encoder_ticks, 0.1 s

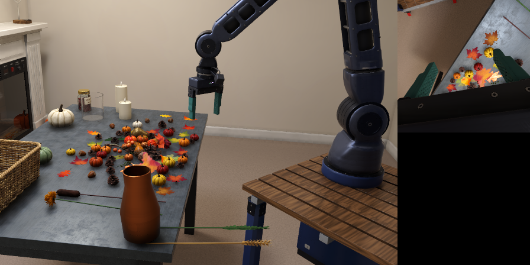R joints -49 9 0 125 0 46 49, 478 309 287, 0 0 -100, 0 100 0, 95. Camera -481 1147 676, 72 -61 -34, -63 -77 5
1496,2149,2053,3476,2047,2568,2605,95

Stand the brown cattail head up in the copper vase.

1491,2203,2065,3417,2043,2573,2584,87
